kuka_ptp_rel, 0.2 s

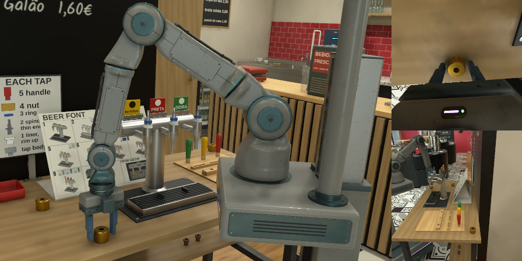R joints -1 52 2 118 -9 11 62, 482 26 23, 0 1 -100, -77 -64 0, 56. Torso joints 567. Base. Camera 227 1037 581, 1 -97 -24, -100 -3 6

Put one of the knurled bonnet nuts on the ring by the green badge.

PTP_REL {A1 -0.03, A2 0.06, A3 -0.01, A4 -0.07, A5 0.01, A6 0.04, A7 0.02}
GRIP(16.4)
